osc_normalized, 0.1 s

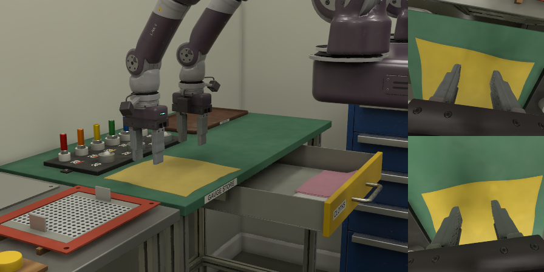R 553 -91 911, 1 0 -100, -100 2 -1, 50. L 552 108 910, -1 -1 -100, 100 -3 -1, 50. Base. Camera -212 1115 1262, 50 -83 -23, -86 -52 -1

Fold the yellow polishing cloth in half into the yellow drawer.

[-0.009, -0.003, -0.039, 0.000, 0.001, -0.007, -0.07, 0.002, -0.005, -0.039, 0.000, 0.000, -0.007, -0.07, 0.000, 0.000, 0.000]
